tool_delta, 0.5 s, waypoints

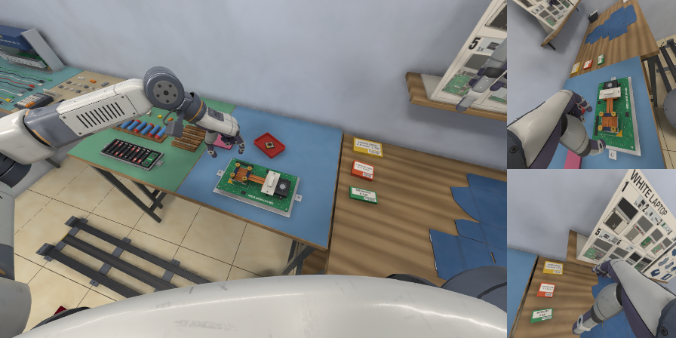R 416 197 325, 0 100 0, 73 0 69, 96, tips 15 -12 123, 21 106 124, 4 106 125, -13 107 122, -28 104 102. L -74 399 351, 0 100 -2, -98 0 -18, 40, tips 15 -9 124, 15 -84 126, 7 -43 74, -10 -40 66, -21 -39 59. Base. Head -5 54. Camera 564, 0 81 59, 100 0 0

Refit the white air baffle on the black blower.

R500500500 L475565462500498471499t500500500i500500500m500500500r500499499l500500500 B500500500
